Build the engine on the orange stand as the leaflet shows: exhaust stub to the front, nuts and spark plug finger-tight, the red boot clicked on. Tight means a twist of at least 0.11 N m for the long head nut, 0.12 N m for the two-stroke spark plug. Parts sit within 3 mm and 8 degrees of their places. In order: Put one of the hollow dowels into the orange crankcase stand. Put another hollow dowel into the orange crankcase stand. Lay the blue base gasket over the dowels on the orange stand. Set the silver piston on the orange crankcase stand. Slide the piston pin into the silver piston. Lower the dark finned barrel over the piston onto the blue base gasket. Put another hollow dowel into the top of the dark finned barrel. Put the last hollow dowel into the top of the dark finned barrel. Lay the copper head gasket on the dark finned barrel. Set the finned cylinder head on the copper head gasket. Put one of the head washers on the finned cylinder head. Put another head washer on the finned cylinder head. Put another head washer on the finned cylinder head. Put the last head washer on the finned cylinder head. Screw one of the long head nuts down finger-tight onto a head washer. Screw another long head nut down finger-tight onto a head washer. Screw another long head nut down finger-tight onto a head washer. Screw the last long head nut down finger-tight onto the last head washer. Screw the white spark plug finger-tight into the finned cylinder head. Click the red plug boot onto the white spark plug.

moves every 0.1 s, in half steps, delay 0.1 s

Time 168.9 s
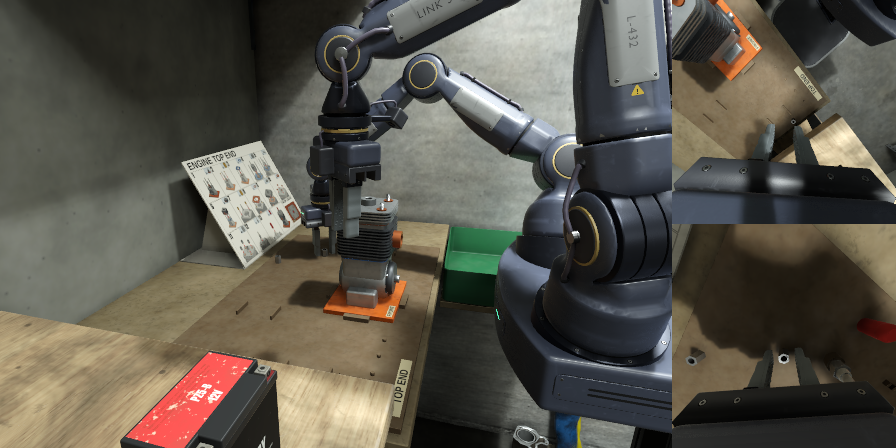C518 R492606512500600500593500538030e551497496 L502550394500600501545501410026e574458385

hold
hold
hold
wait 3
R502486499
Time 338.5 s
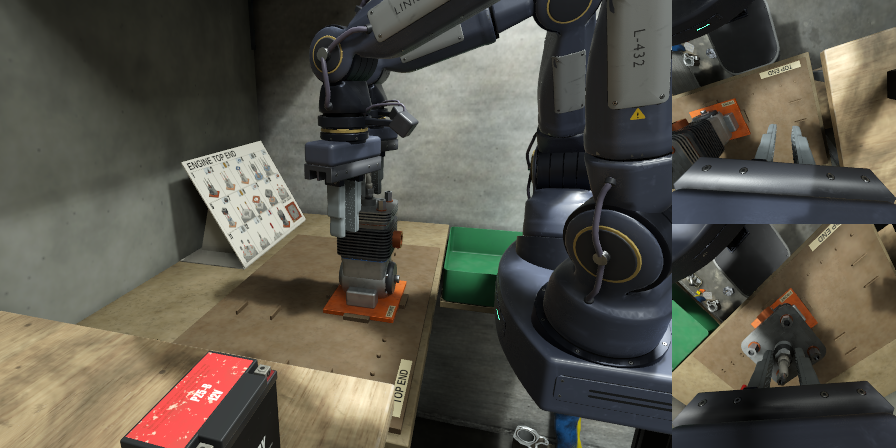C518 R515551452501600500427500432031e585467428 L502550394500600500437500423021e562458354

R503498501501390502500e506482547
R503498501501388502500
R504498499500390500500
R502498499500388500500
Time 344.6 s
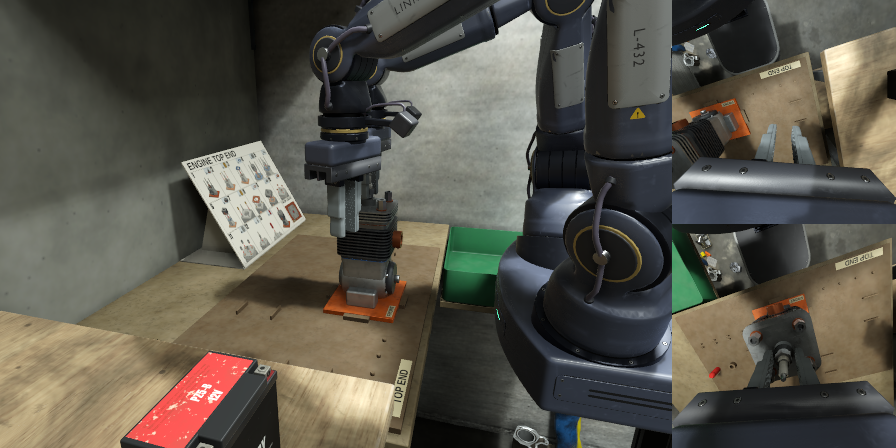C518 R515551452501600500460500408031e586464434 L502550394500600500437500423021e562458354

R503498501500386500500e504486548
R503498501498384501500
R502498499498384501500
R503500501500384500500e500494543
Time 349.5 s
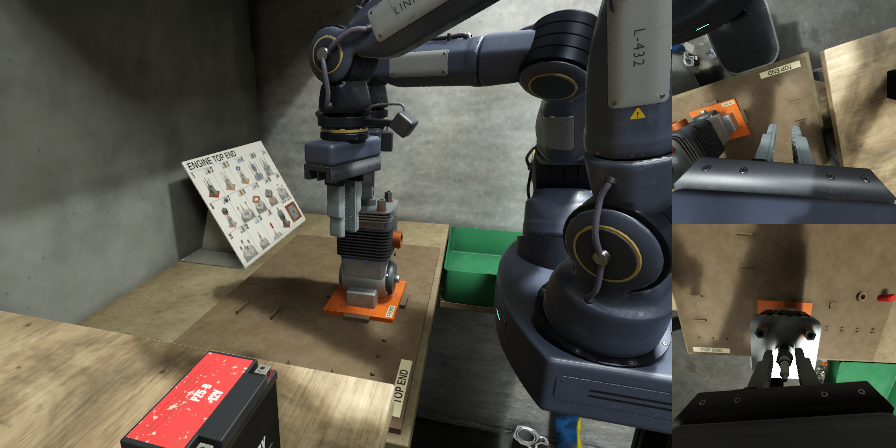C518 R515551452500600500507500600031e576492402 L502550393500600500436500423021e562458354

R503498501500382500500e517456532
R503498501500382500500
R503500501500386500500e516460534
R503498501500386500500
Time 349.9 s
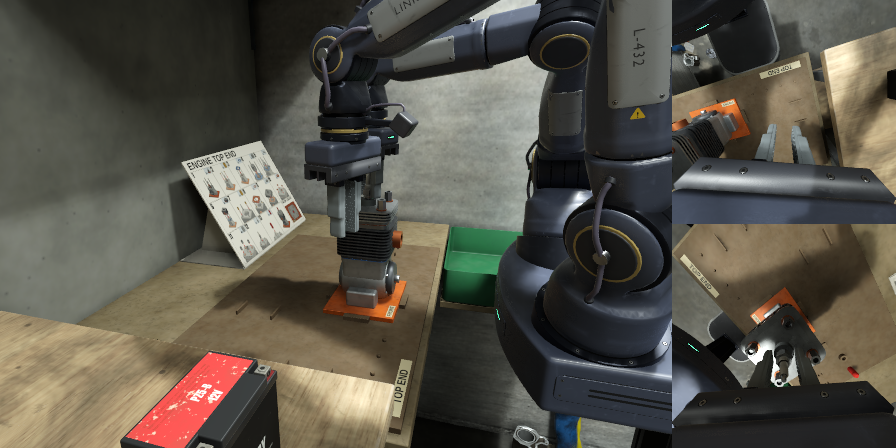C518 R515552452500600500421500561031e581480411 L502550393500600500436500423021e562458354

R503498501500382500500e515460543
R503498501498386501500
R503498501500384500500
R503498501500384500500e511468549
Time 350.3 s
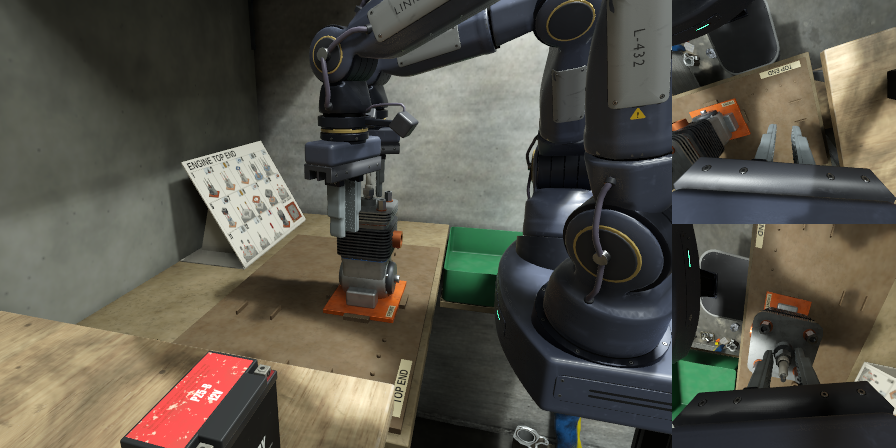C518 R515552452500600500401500490031e583473418 L502550393500600500437500423021e562458354

R503498501500382500500
R503500501500384500500
R503500501500386500500e506476552
R503498501500384500500
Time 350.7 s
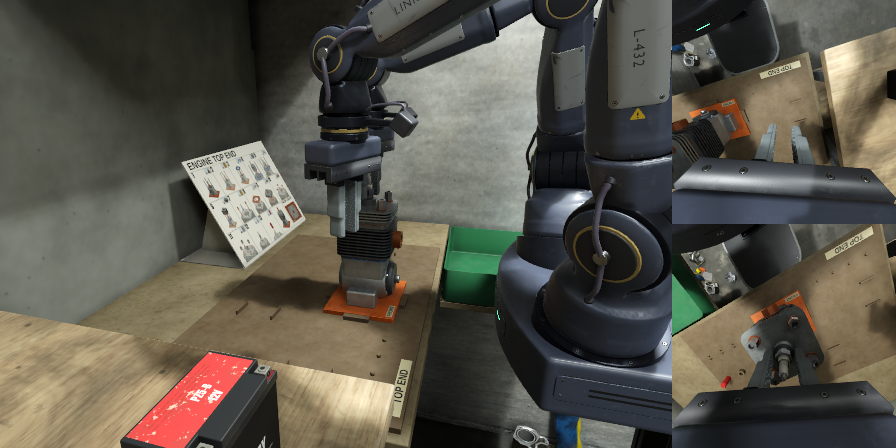C518 R515552452500600500455500411031e586465433 L502550394500600500437500423021e562458354

R503498501500386500500
R503498501500384500500e503484551
R503498501500386500500
R504498499500386500500
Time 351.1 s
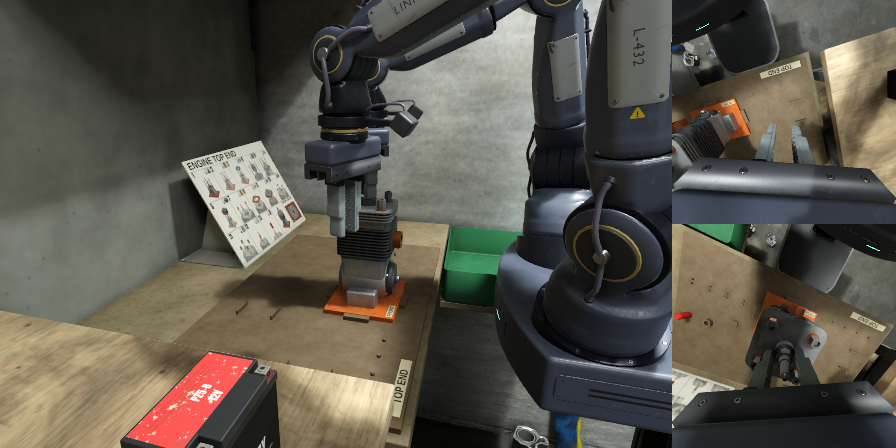C518 R515552453500600500528500404031e587462442 L502550394500600500436500423021e562458354

R502498499500384500500e501494545
R503500501500384500500
R503500501500386500500
R502498499498394501479e498498533
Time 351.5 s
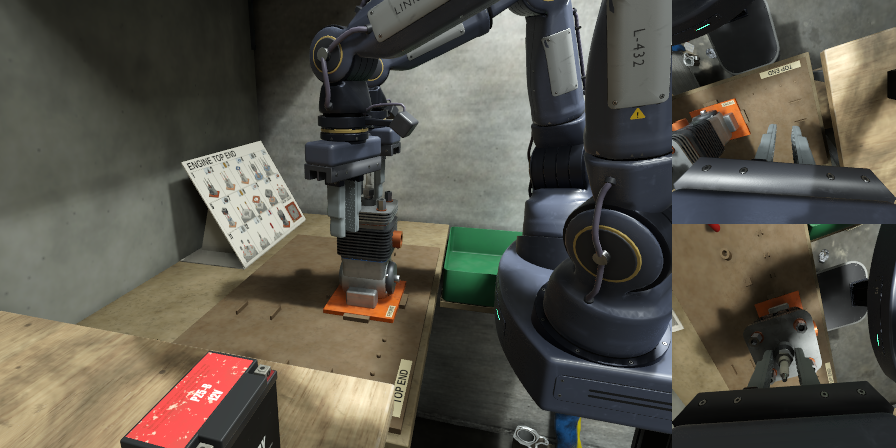C518 R515552452500600500591500459031e587460452 L502550394500600500437500423021e562458354

R502498499498430501500
hold
hold
hold
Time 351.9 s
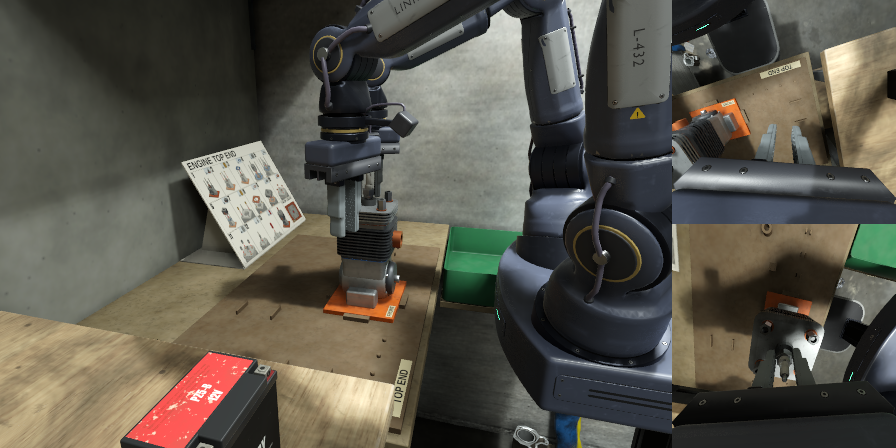C518 R515552452500600500600500500020e586460457 L502550394500600500437500423021e562458354

hold
R502498499500508500500
R502498499500548500500
R502498499500592500500
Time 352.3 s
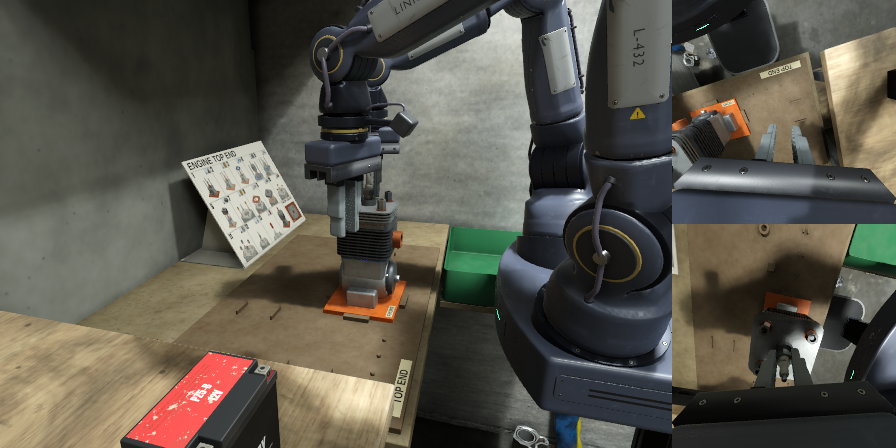C518 R515552452500600500600500493020e587460457 L502550394500600500436500423021e562458354

R502498499502614499500e500504457
R502498499500616500500
R502498499500614500500e497508449
R502498499502618499500
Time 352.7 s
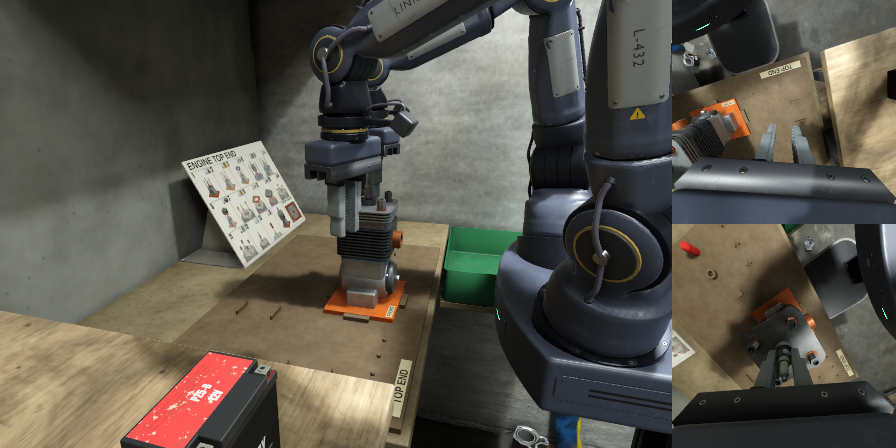C518 R516552452500600499562500421020e587460449 L502550394500600500437500423021e562459354

R502498499500616500500
R503498501500616500500e494516447
R501498502500618500500
R501498502500616500500
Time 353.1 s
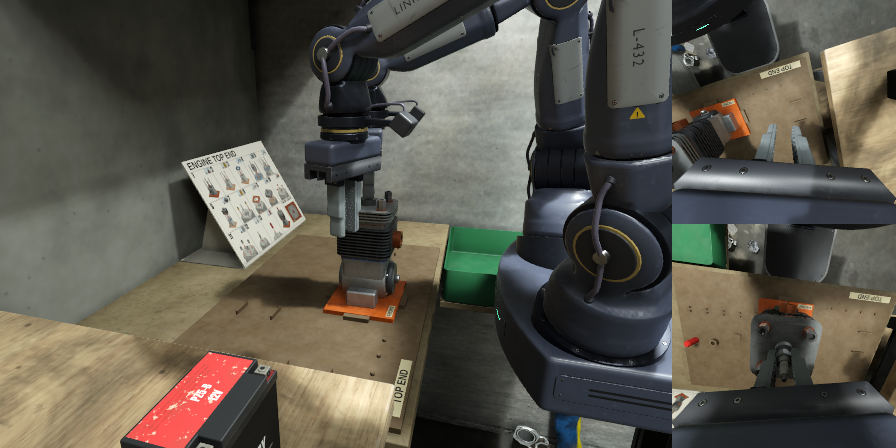C518 R516552452500600500480500402020e587463438 L502550394500600500437500423021e562458354

R501498502500618500500e490526444
R501498502500618500500
R501498502500614500500
R503498501500616500500e485536446
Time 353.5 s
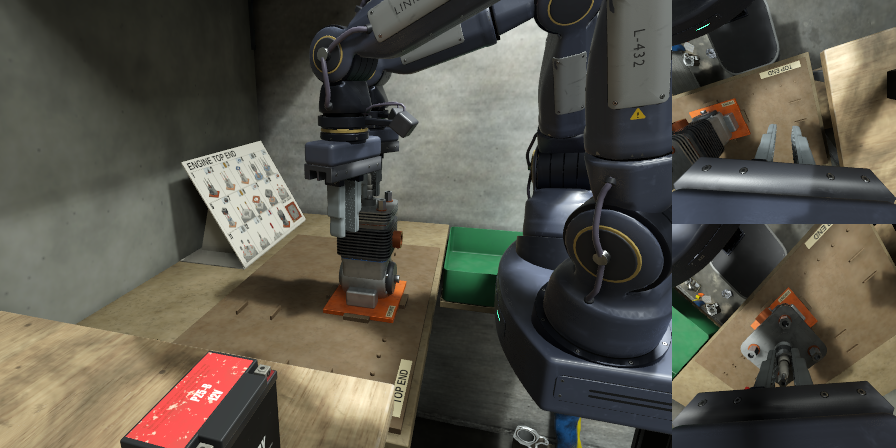C518 R515552452500600500412500453020e585468426 L502550393500600500437500423021e562459354

R503498501500618500500
R503498501500614500500
R503498501500614500500e480542456
R503498501500618500500
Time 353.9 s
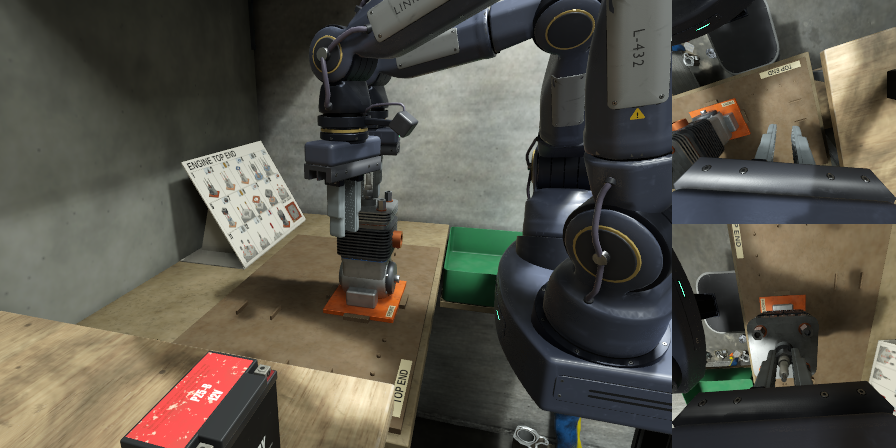C518 R515552452500600500407500538020e582476415 L502550394500600500437500423021e562459354

R503498501500616500500
R503498501500616500500e478546466
R503498501500618500500
R503498501500614500500
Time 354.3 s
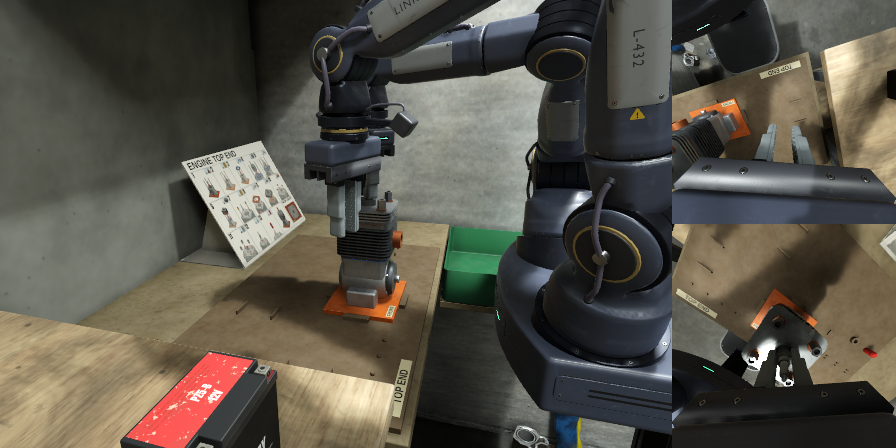C518 R515552452500600500469500595020e578486406 L502550394500600500436500423021e562459354

R503498501500616500500e477546475
R503498501500610500511
R503498501500568500500
R502498499500526500500
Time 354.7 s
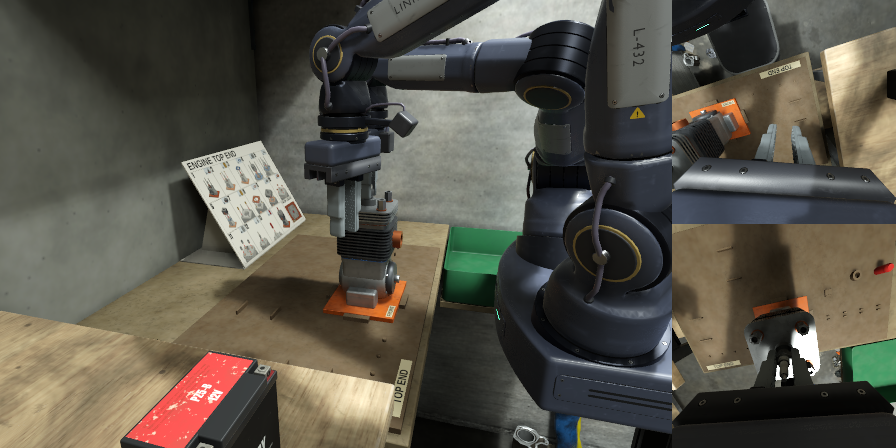C518 R515552452500600500547500588020e574495401 L502550394500600500436500423021e562458354

hold
hold
hold
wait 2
R503498503500452500500
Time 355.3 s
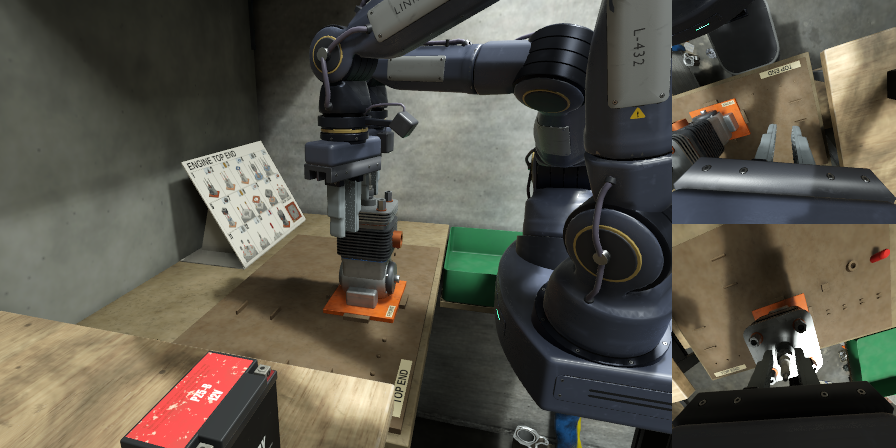C518 R515552452500600500551500586031e574496400 L502550393500600500437500423021e562458354

R503498503500404500500e514466518
R503498501498384501500
R503500501498382501500e517458526
R503498501500382500500
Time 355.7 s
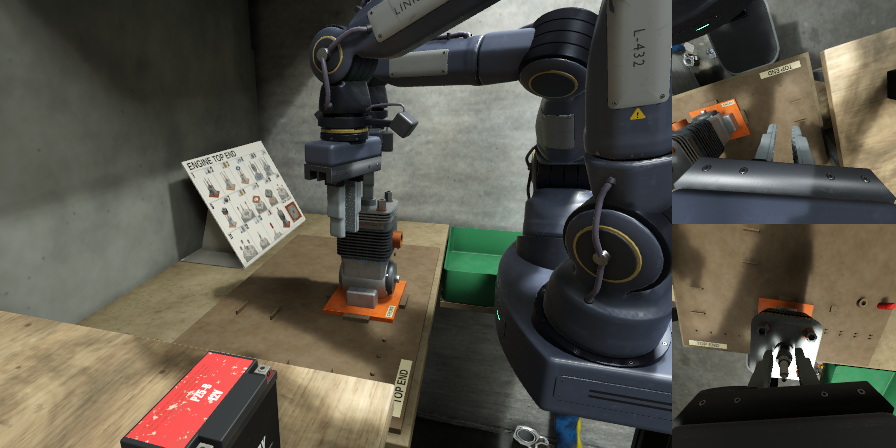C518 R515552452500600500498500600031e576490404 L502550393500600500437500423021e562459354

R503498501501386502500
R502498499501386502500e519458536
R503498501500384500500
R503498501500382500500e513462542
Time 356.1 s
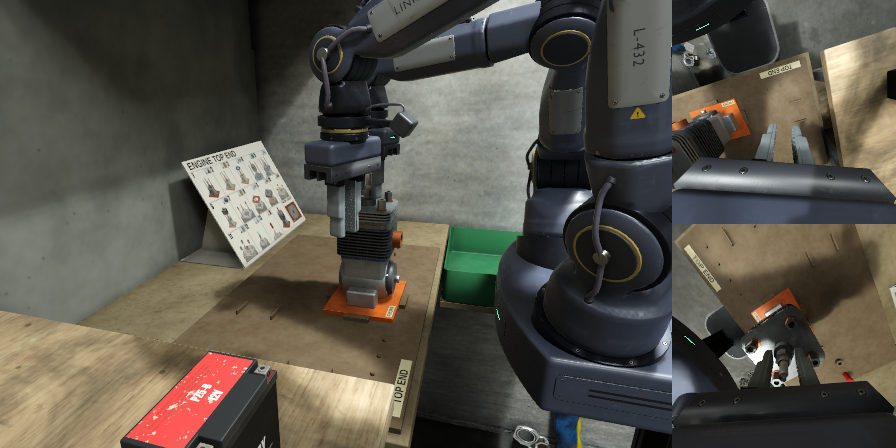C518 R515552452500600500422500562031e581480410 L502550393500600500436500423021e562458354

R503498501500382500500
R503500501500384500500
R503500501500384500500e512466551
R503498501500384500500
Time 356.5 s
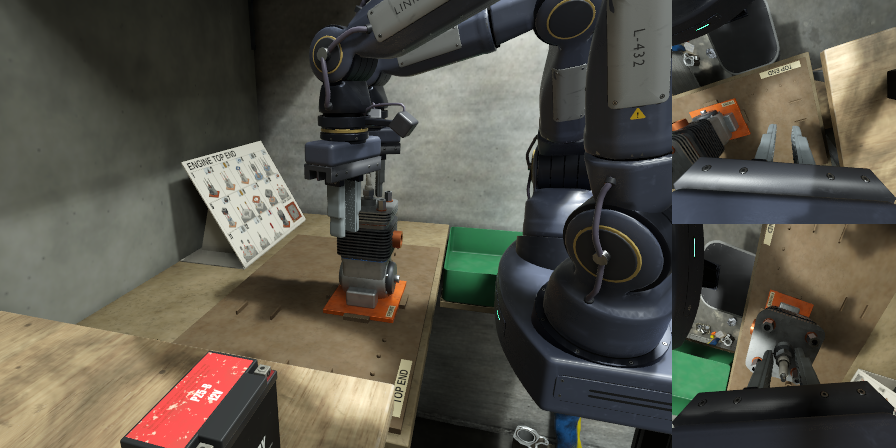C518 R515552452500600500402500479031e584471421 L502550393500600500437500423021e562458354

R503498501500384500500
R503498501500384500500e506474553
R503498501500384500500
R502498499500386500500
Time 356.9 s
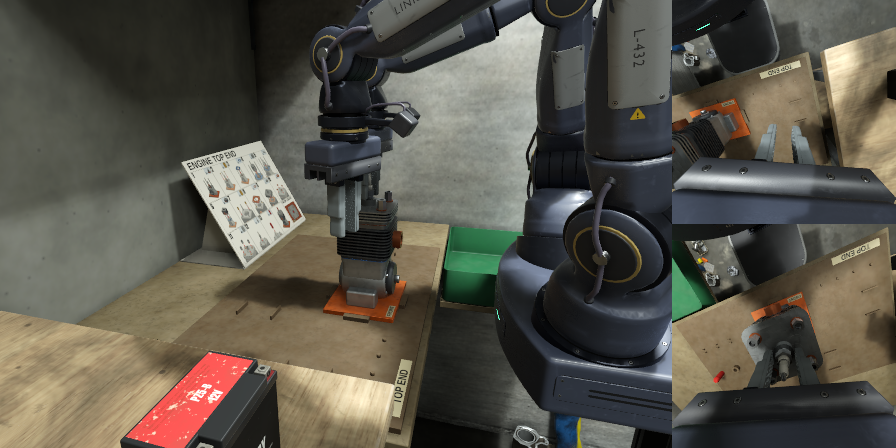C518 R515552452500600500453500412031e586465432 L502550394500600500436500423021e562458354

R502498499500386500500e502486549
R503498501500382500500
R504500500500386500500
R503500501500386500500e501492545
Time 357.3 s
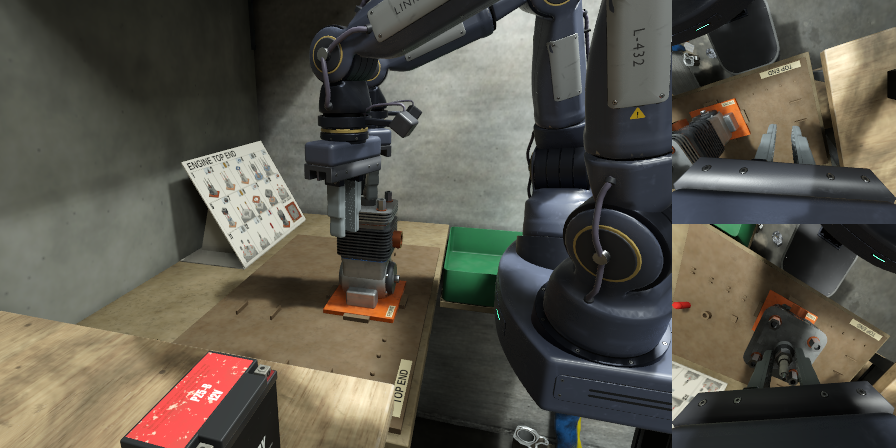C518 R515552452500600500538500408031e587461444 L502550394500600500437500423021e562458354

R502498499500384500500
R502498499500386500500
R503498501500394500479e499498535
R503498501500434500500
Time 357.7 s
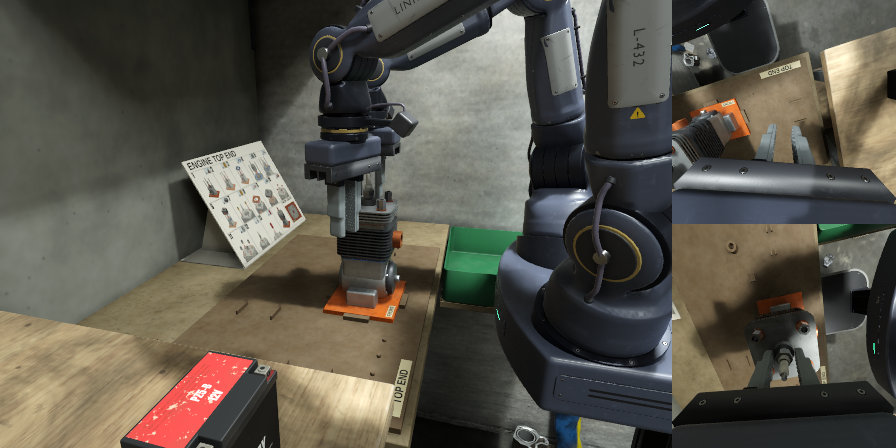C518 R515552452500600500595500470031e586460454 L502550394500600500437500423021e562458354

hold
hold
hold
hold
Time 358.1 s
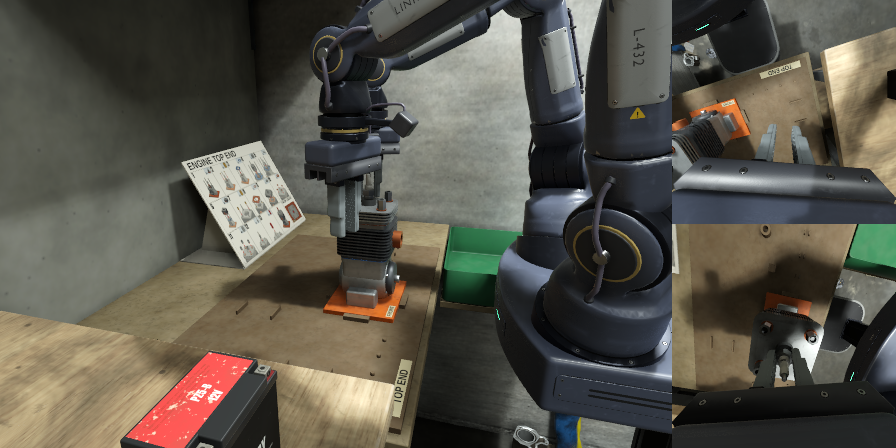C518 R515552452500600500600500499020e586460457 L502550394500600500437500423021e562458354

R502500499498508501500
R502500499498548501500
R502500499500592500500e501502465
R502500499500612500500
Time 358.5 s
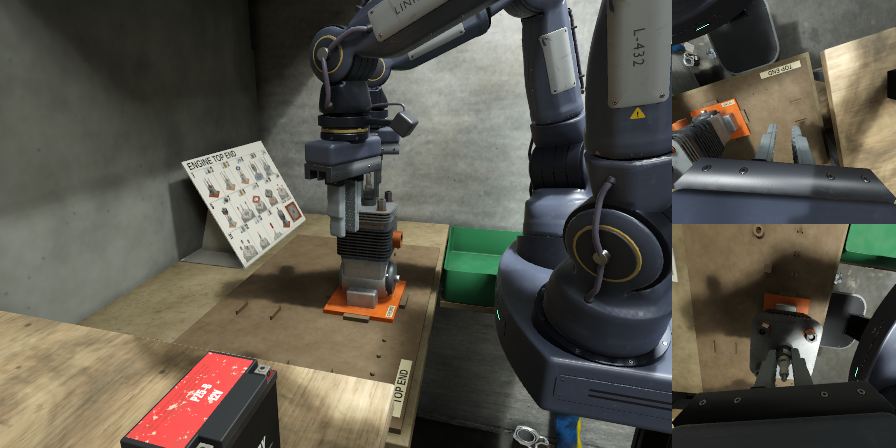C518 R515552452500600500599500483020e587460456 L502550394500600500436500423021e562458354

R502500499500616500500
R502500499500616500500e497508449
R502500499500616500500
R500500500500614500500
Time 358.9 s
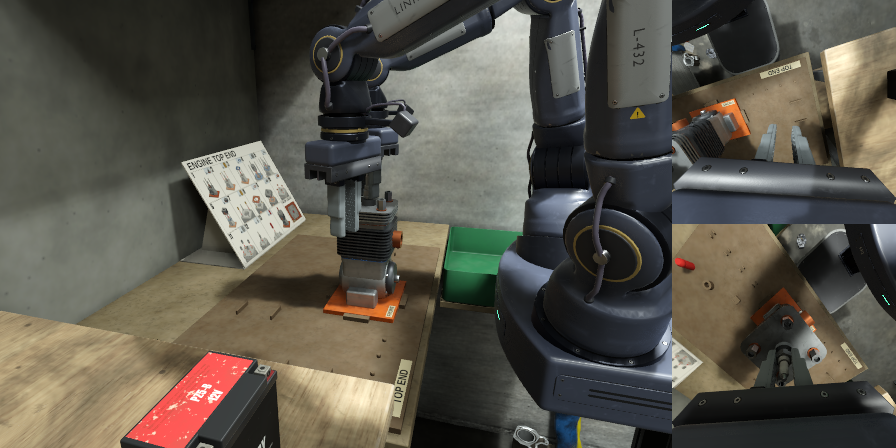C518 R516552452500600500552500414020e587461446 L502550394500600500436500423021e562458354

R500500500500616500500e495516444
R500500500500618500500
R501500502500618500500
R501500502500616500500e490526444
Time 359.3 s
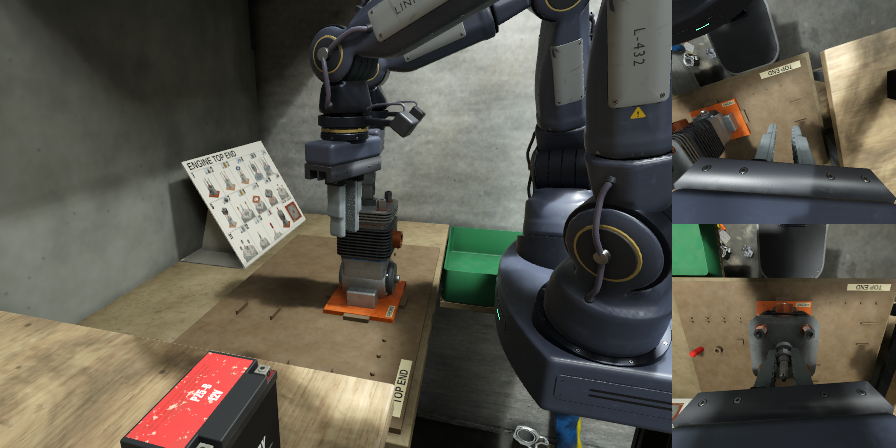C518 R516552452500600500458500409020e586465432 L502550394500600500437500423021e562458354

R501500502500616500500
R501500502500616500500
R501500502500616500500e485536446
R501500502500618500500
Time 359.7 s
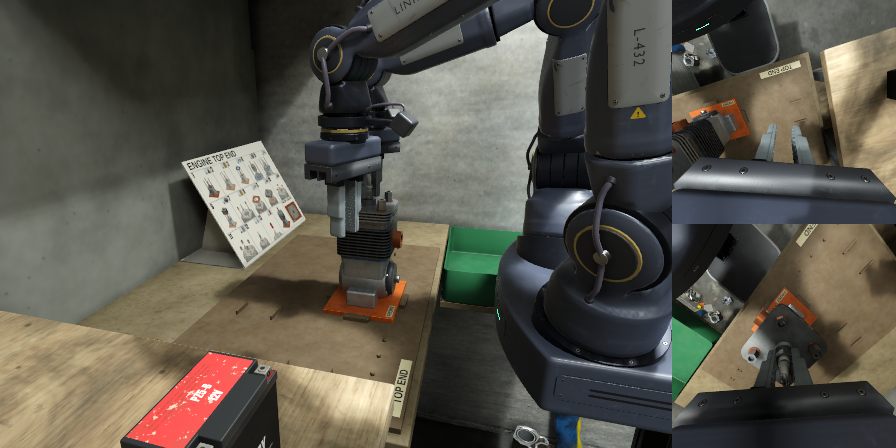C518 R515552452500600500407500463020e584470423 L502550393500600500437500423021e562458354

R503500501500614500500
R503500501500614500500e481544454
R503500501500614500500
R503500501500616500500
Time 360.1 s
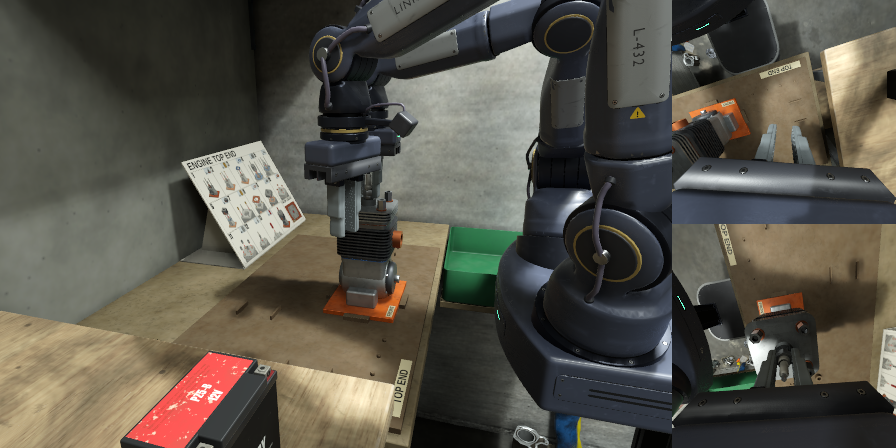C518 R515552452500600500412500548020e581478412 L502550394500600500437500423021e562458354

R503500501500618500500e479548463
R503500501500616500500
R503500501500616500500
R503500501500618500500e478546477
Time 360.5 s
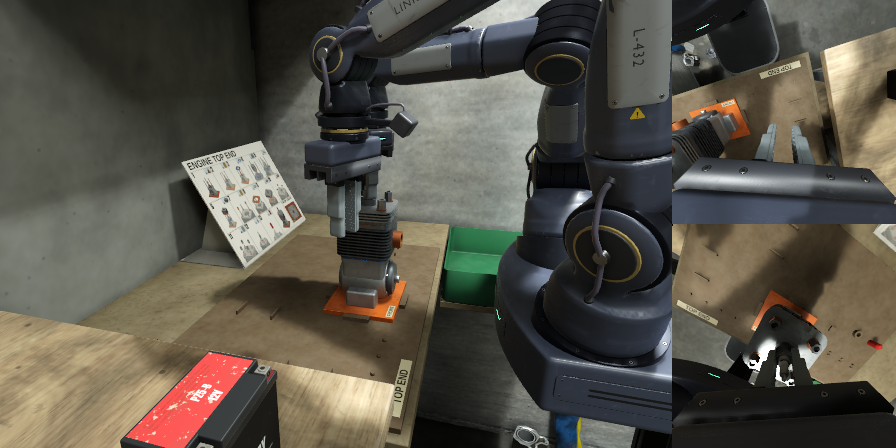C518 R515552452500600500479500598020e577488404 L502550394500600500436500423021e562458354

R503500501500608500511
R503500501500570500500
R502500499500526500500
hold
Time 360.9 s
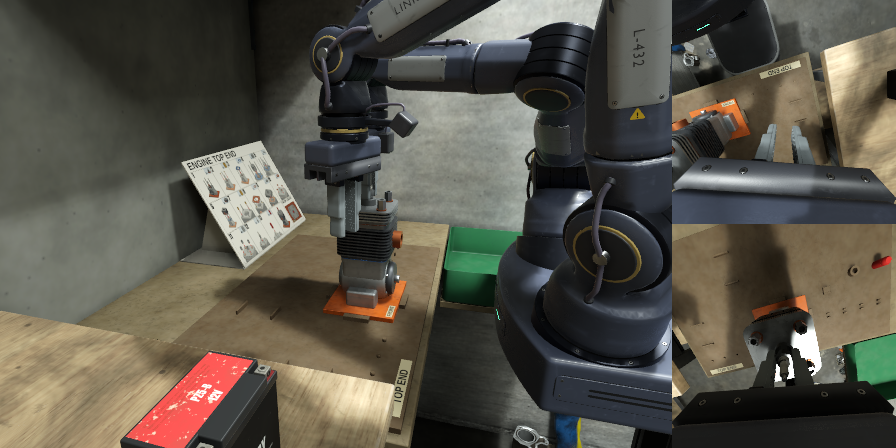C518 R515552452500600500549500587022e574496400 L502550393500600500437500423021e562459354

R503498501500502500500
hold
hold
hold
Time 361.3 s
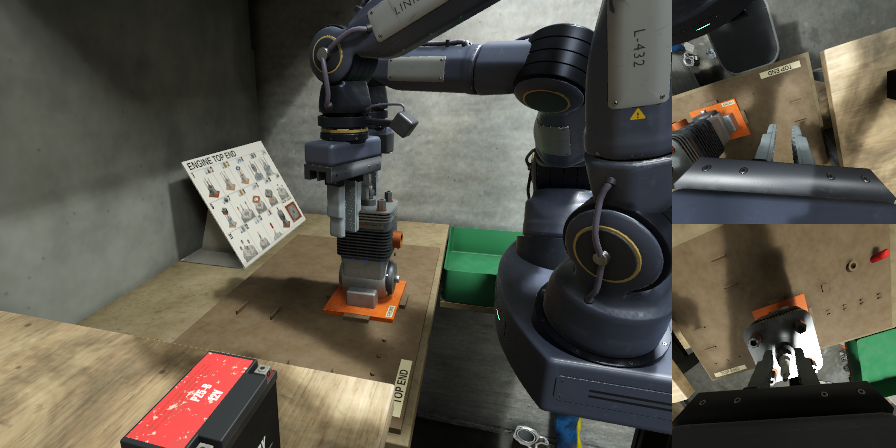C518 R515552452500600500551500586031e574496400 L502550393500600500437500423021e562459354

R503500501500462500500e504490505
R503500501500422500500
R503498501500408500500
R503498501500406500500e514466518
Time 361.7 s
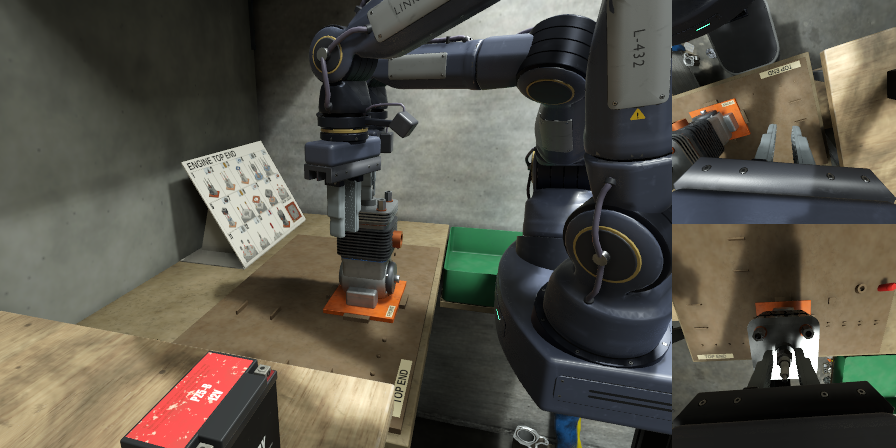C518 R515552452500600500517500599031e575493402 L502550393500600500437500423021e562459354

R503498501500406500500
R503498501500412500479
R503498501498444501500
Re501498502
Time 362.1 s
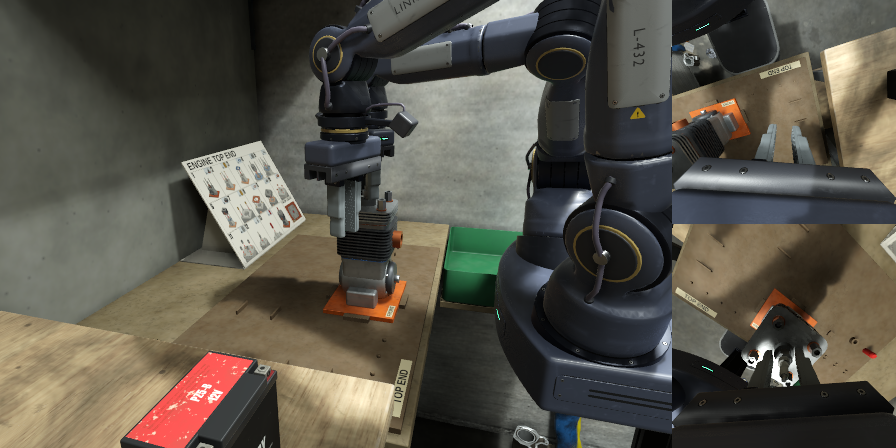C518 R515552452500600500452500588030e579484407 L502550394500600500437500423021e562458354

hold
hold
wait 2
R503500501500504500500
R503500501500508500500
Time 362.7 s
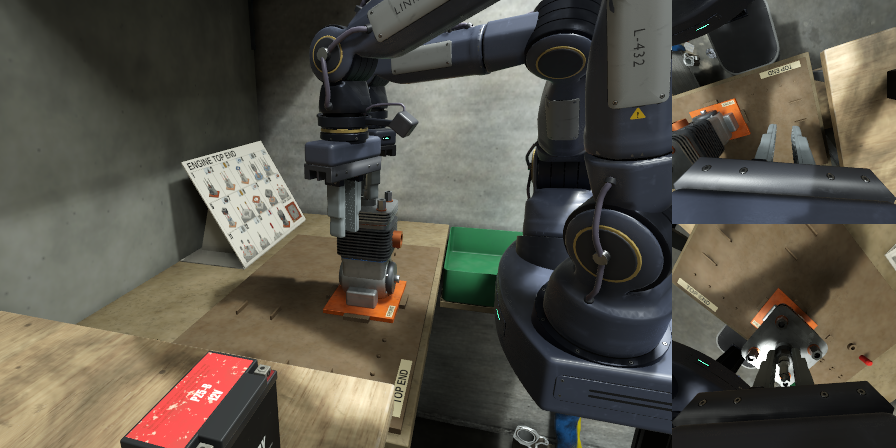C518 R515552452500600500451500587022e578485407 L502550393500600500437500423021e562458354

hold
R503500501500506500500
hold
hold
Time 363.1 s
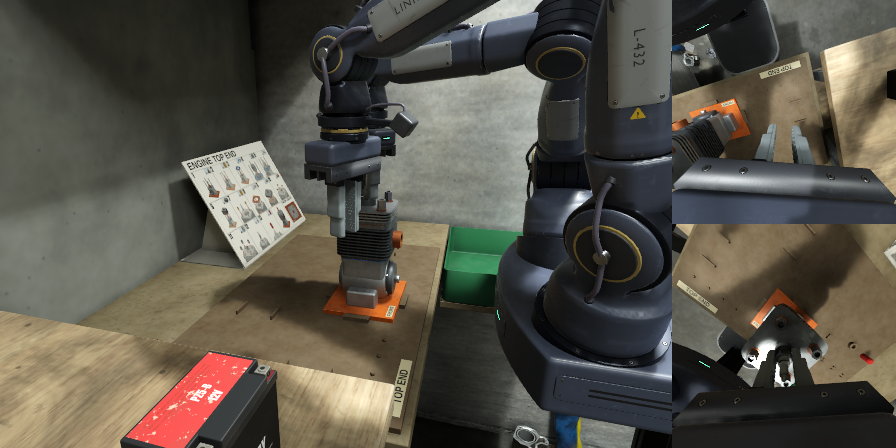C518 R515552452500600500453500588022e578485406 L502550393500600500437500423021e562458354

R503500501500504500510
hold
hold
hold
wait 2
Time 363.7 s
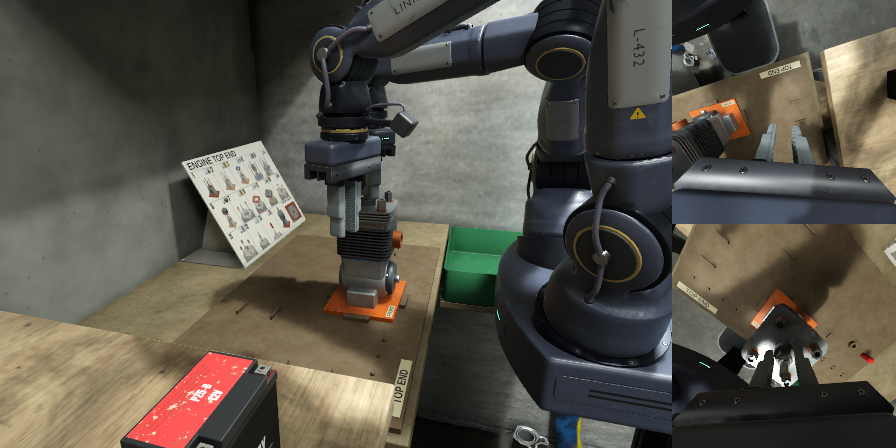C518 R515552452500600500454500589032e578485406 L502550393500600500437500423021e562458354

hold
hold
R503486501
R503470501
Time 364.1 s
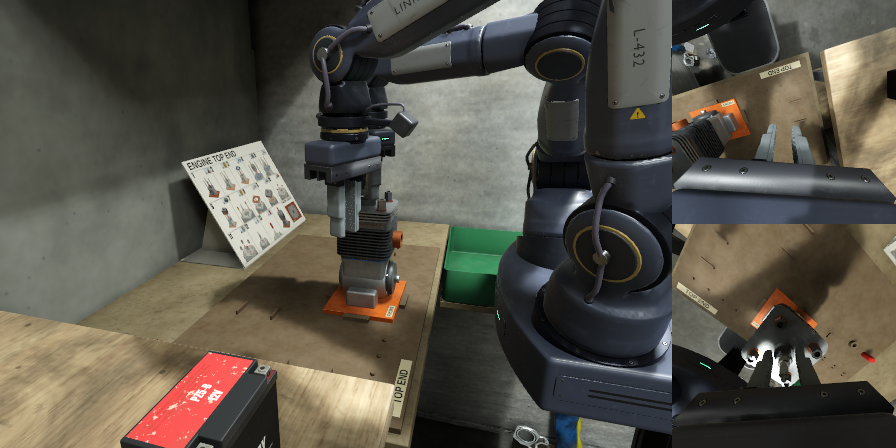C518 R515552452500600500455500589032e578485406 L502550393500600500436500423021e562458354

R503448501
R503432503
R502434506
R502446516
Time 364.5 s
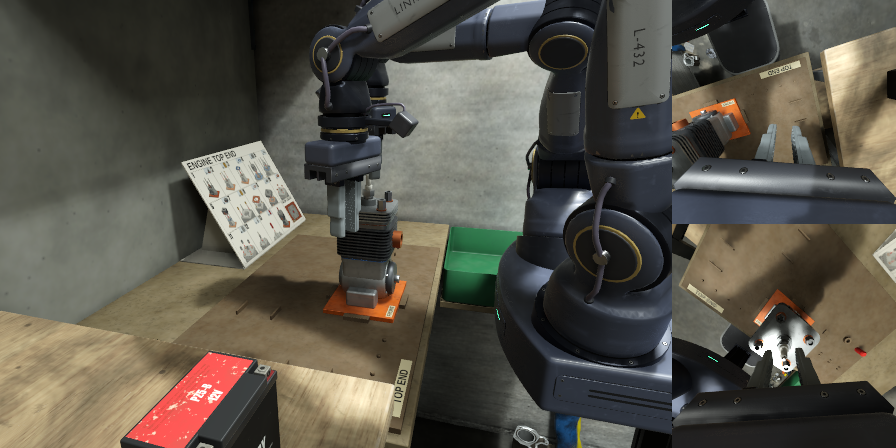C518 R515540453500600500455500589032e580482409 L502550393500600500437500423021e562458354

R502470542500498500500
R502490570500496500500e475488534
R503510594500494500500e463492543
R505522604500492500500e460492551
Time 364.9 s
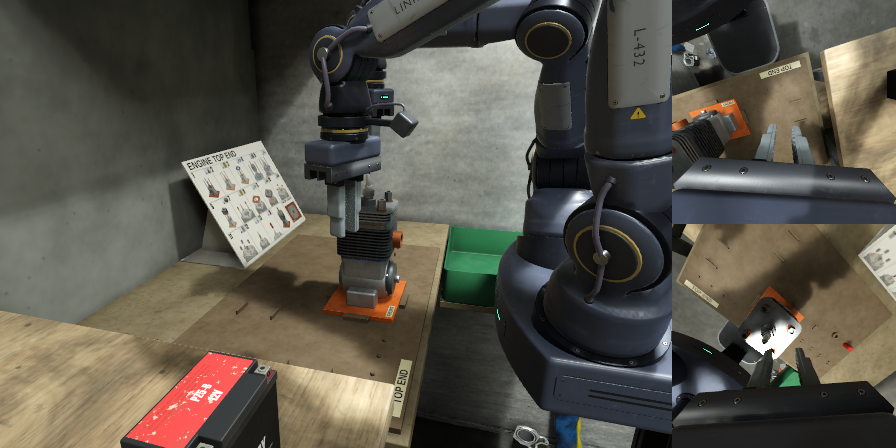C518 R515535463500600500453500588032e578478414 L502550393500600500436500423021e562458354

R505532604500490500500e458492556
R504536602501490502503e457496558
R504542600501490502500
R503546598500492500500
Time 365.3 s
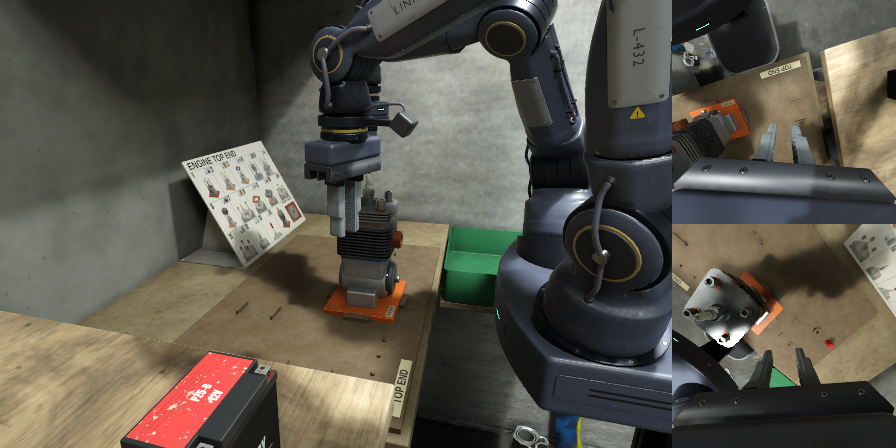C518 R515543486500600500447500585032e569477426 L502550394500600500437500423021e562458354

R504550595500492500500
R502552592501490502500
R504558589503490501500e455522565
R504562585503490501500e454530564
